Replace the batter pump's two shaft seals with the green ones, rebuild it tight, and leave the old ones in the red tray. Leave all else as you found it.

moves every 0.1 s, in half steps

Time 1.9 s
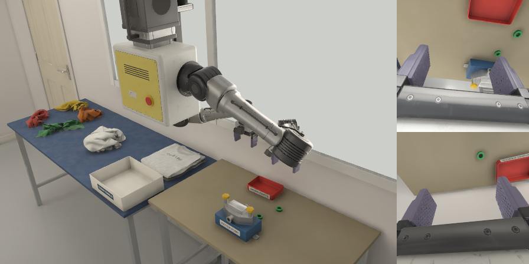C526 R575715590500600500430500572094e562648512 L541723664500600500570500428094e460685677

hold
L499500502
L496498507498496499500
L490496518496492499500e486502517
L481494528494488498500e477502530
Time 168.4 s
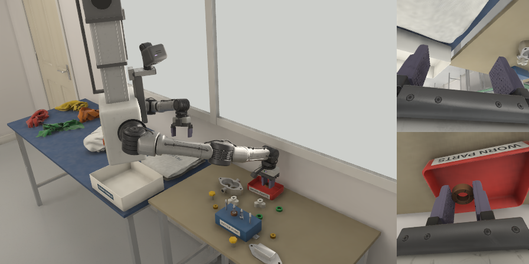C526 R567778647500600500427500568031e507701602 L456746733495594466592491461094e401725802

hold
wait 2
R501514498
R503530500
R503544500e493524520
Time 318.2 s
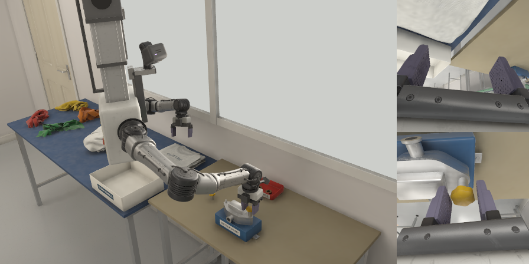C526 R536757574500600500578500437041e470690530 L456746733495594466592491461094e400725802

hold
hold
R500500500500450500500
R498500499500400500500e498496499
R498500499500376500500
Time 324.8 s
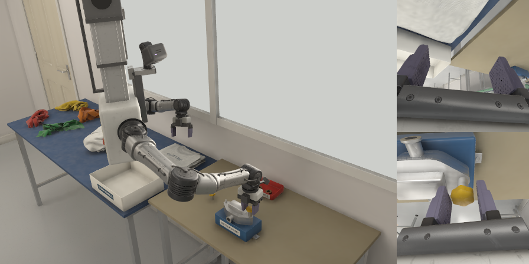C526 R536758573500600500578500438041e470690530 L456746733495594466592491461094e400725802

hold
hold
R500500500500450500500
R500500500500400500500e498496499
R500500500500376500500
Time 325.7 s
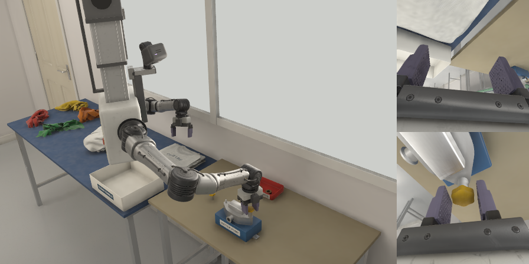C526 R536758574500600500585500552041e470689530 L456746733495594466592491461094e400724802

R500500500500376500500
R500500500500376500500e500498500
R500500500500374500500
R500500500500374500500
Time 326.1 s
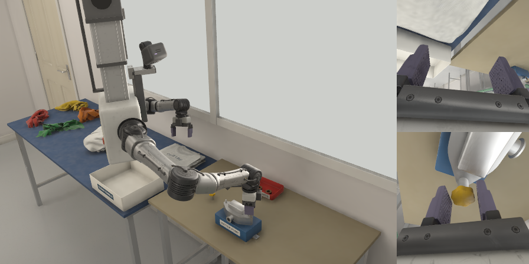C526 R536758573500600500525500597041e470689530 L456746733495594466592491461094e400724802

R500500500500374500500
R500500500500374500500e504492501
R500500500500374500500
R502498501500374500500
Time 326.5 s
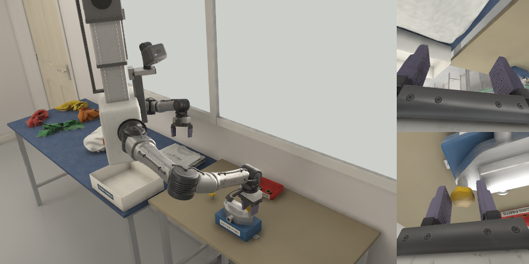C526 R536758574500600500431500573041e470688530 L456746733495594466592491461094e400725802

R500500500500376500500
R500500500500374500500
R500500500500374500500
R500500500500374500500e500494500
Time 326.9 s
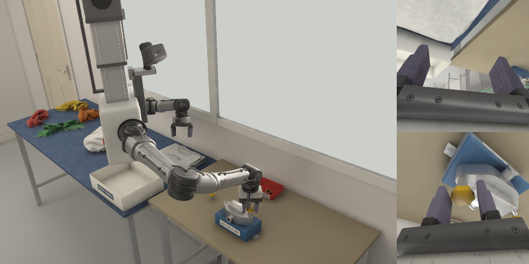C526 R536757574500600500400500503041e470689530 L456746733495594466592491461094e400725802

R500500500500376500500
R501500498500376500500
R500502500500374500500
R500500500501374498500
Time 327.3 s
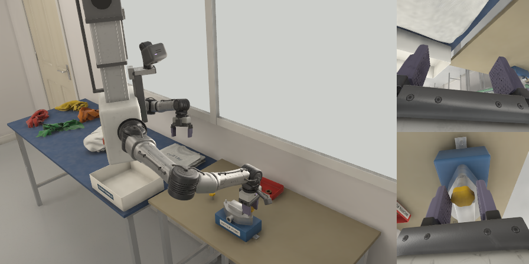C526 R536758573499600500443500418041e470689531 L456746733495594466592491461094e400724802

R500500500501382498480e498496499
R500500500500424500500
R500498500500470500500
R500500500
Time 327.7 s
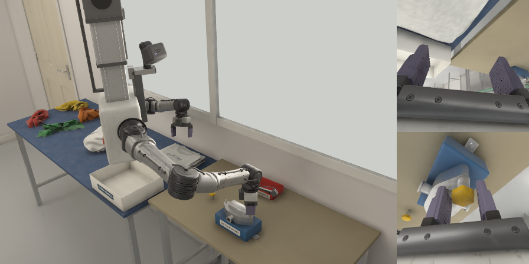C526 R536758574500600500495500400040e470688531 L456746733495594466592491461094e400724802

hold
hold
hold
hold
R500500500500548500500
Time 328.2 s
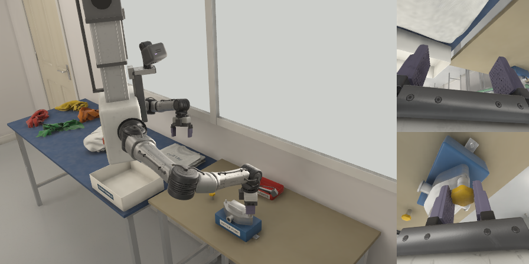C526 R536757574500600500495500400031e470688531 L456746733495594466592491461094e400724802

R500500500500598500500
R500500500500624500500
R500500500500626500500e500496500
R500500500500626500500
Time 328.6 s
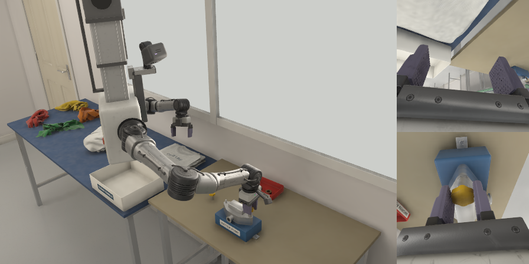C526 R536758574500600500427500432031e470688530 L456746733495594466592491461094e400724802

R500500500500626500500
R500500500500626500500
R500500500500626500500
R500500500502624501500e504498501
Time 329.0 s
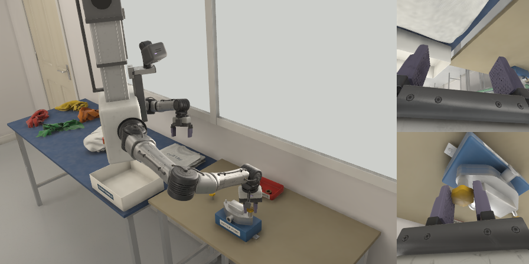C526 R536758574500600500401500514031e470689530 L456746733495594466592491461094e400724802

R500500500502626501500
R500500500502626501500
R500500500502626501500
R500500500502626501500
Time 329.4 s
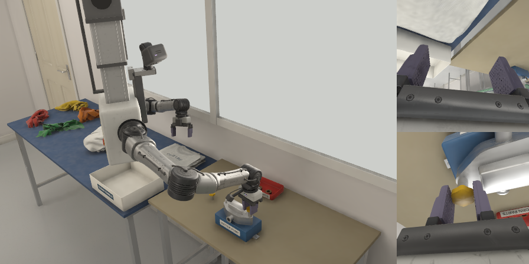C526 R536758574500600500448500585031e470689530 L456746733495594466592491461094e401725802

R500500500502626501500e502496501
R500500500502626501500
R500500500502626501500
R500500500502626501500
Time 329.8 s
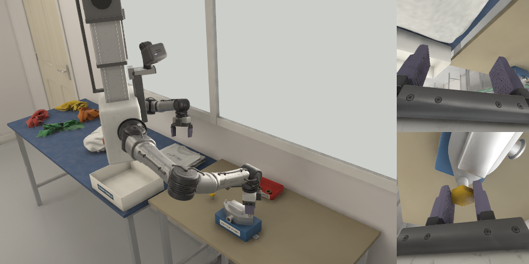C526 R536758574500600500534500594031e470689531 L456746733495594466592491461094e400724802

R500500500500626500500
R500500500500626500500e498498499
R500500500500624500500
R500500500500624500500
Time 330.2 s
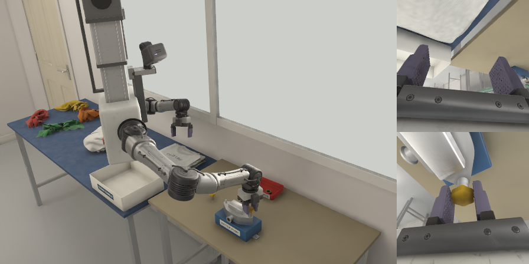C526 R536758574500600500594500533031e470689531 L456746733495594466592491461094e400725802

R500500500500626500500
R500500500500626500500e498498499
R500500500500618500510
R500500500500576500509
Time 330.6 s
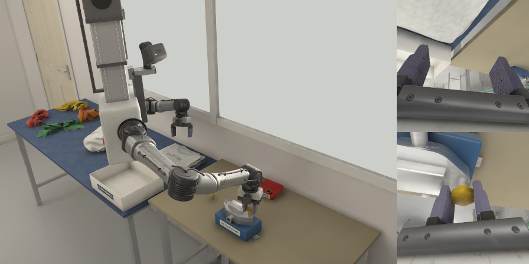C526 R536758574500600500586500449031e470689531 L456746733495594466592491461094e400725802

R500500500500532500500
hold
hold
hold
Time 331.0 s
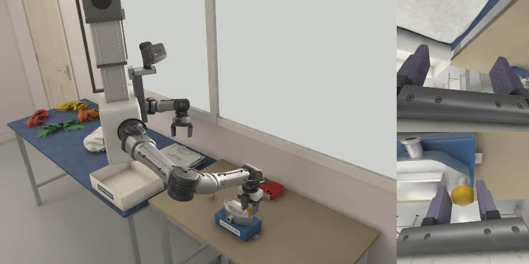C526 R536758574500600500578500437040e470690530 L456746733495594466592491461094e400725802

R500502500500450500500
R500500500500402500500
R500500500500378500500e498496499
R500500500501378498500
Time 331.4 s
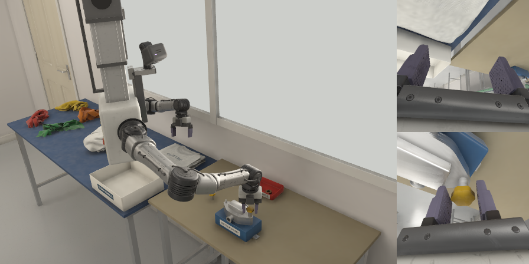C526 R536758574500600500599500487040e470690531 L456746733495594466592491461094e400725802

R500500500501378498500
R500500500500378500500
R500500500500376500500e500496500
R500500500500376500500
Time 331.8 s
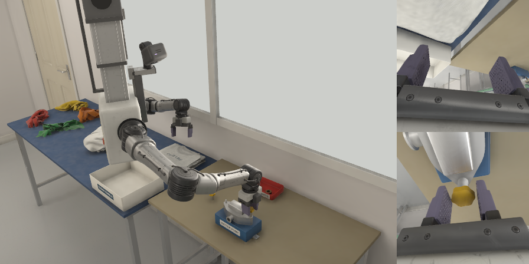C526 R536758574500600500566500575040e470690530 L456746733495594466592491461094e400724802

R500500500500378500500
R500500500500378500500
R500500500500378500500e500496500
R500500500500378500500
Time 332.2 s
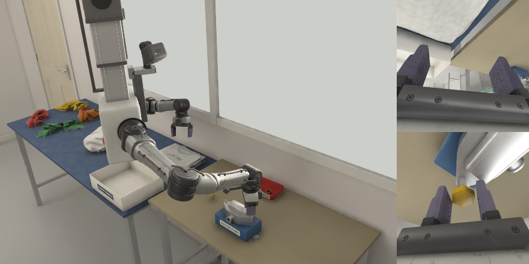C526 R536758573500600500486500599040e470689530 L456746733495594466592491461094e400724802

R500500500500378500500
R500500500500376500500
R500500500500376500500e503492500
R500500500500378500500
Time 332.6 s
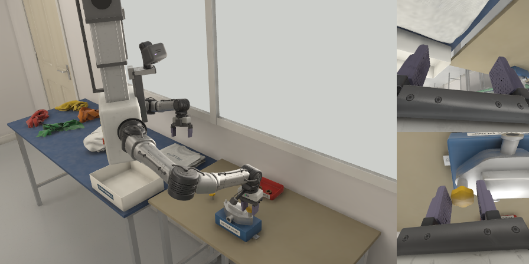C526 R536758574500600500415500553040e470689531 L456746733495594466592491461094e400724802

R500498500501378498500
R500498500501376498500
R500502500500376500500
R500500500498378499500
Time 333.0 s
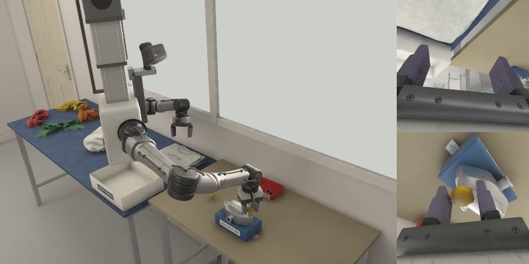C526 R536758574500600500405500469040e470689530 L456746733495594466592491461094e401725802

R500500500500378500500e500494500
R500500500500386500480
R502500501500426500500
R500502500500470500500
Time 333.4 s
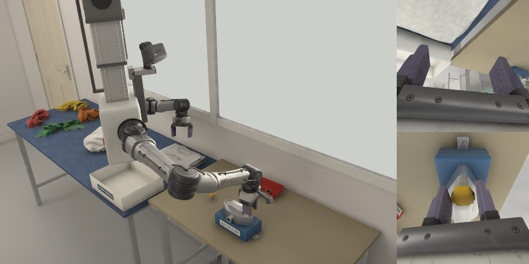C526 R536758574500600500443500418034e470688531 L456746733495594466592491461094e400725802

hold
hold
hold
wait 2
R500500500500548500500
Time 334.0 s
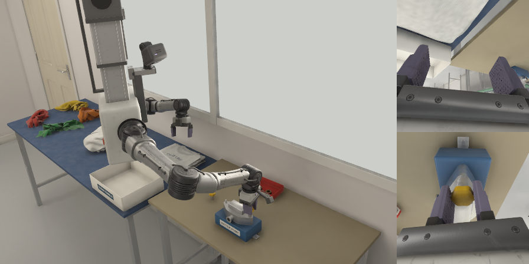C526 R536758574500600500444500417031e470688531 L456746733495594466592491461094e400725802

R500500500500596500500
R500500500500620500500
R500500500500622500500e498496499
R500500500500622500500
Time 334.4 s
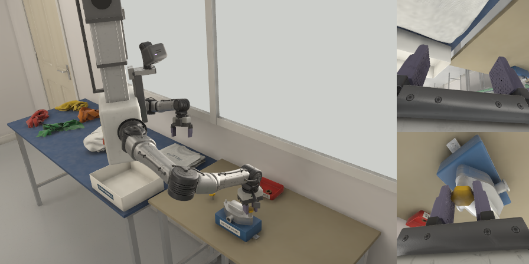C526 R536758574500600500402500478031e470689531 L456746733495594466592491461094e400725802

R500500500500622500500
R498500499500622500500
R498500499500622500500
R498500499500622500500e498498499
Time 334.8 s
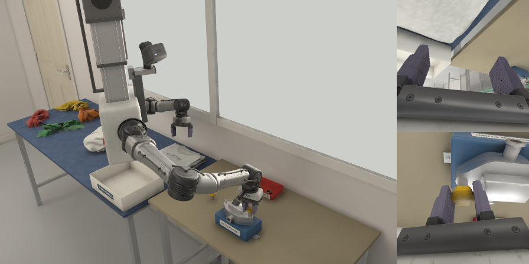C526 R536758574500600500414500551031e470689530 L456746733495594466592491461094e400724802

R498500499500622500500
R498500499500622500500
R498500499500622500500
R498500499500622500500e500498500
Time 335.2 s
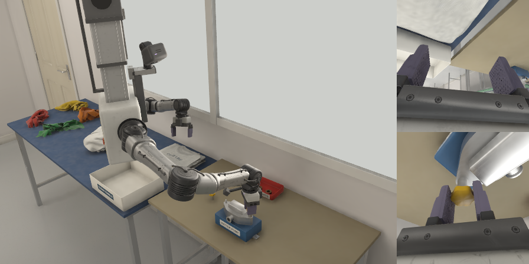C526 R536758574500600500493500600031e470689530 L456746733495594466592491461094e400724802

R498500499500622500500
R498500499502622501500
R500500500502616501500
R500500500502588501500
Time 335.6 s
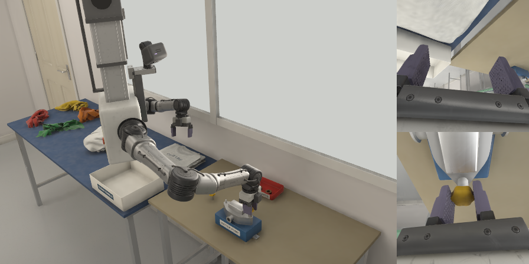C526 R536758573500600500571500571031e470690530 L456746733495594466592491461094e400724802

R500500500500554500500e504494501
R500500500500536500500
R500500500500532500500
R500500500500532500500
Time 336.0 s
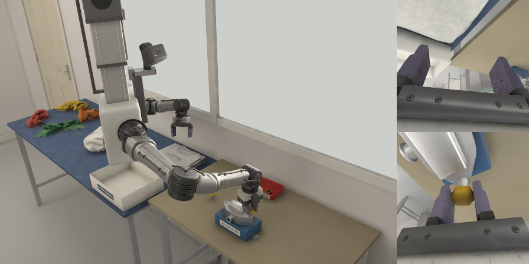C526 R536758573500600500588500548031e470689530 L456746733495594466592491461094e401725802

R500500500500532500500
R500500500500526500500
R500500500500520500500
R500500500500496500500
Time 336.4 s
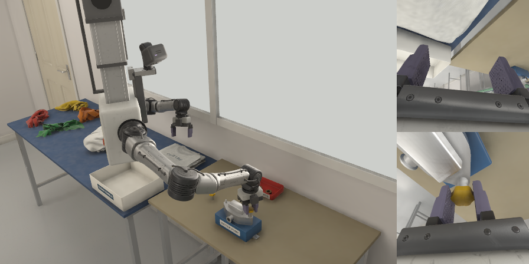C526 R536758573500600500595500532031e470689530 L456746733495594466592491461094e401725802

hold
hold
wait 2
R500500500500498500510
R500500500500498500509
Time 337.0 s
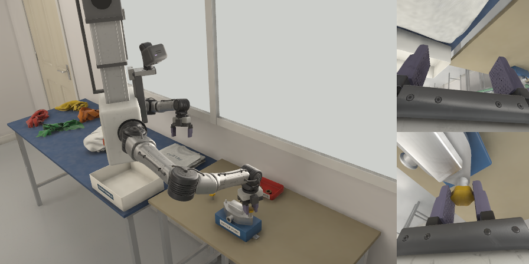C526 R536758573500600500594500534031e470689530 L456746733495594466592491461094e401725802

hold
hold
hold
hold
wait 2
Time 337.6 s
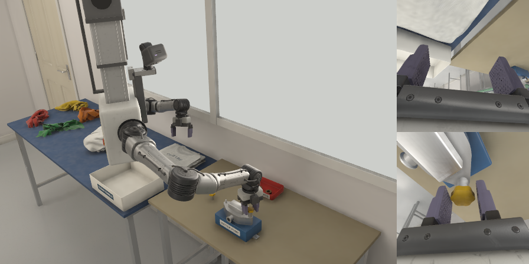C526 R536758573500600500594500535040e470689530 L456746733495594466592491461094e401725802

R500482500
R499462502500498500500
R492442512500486500500
R483438530500468500506
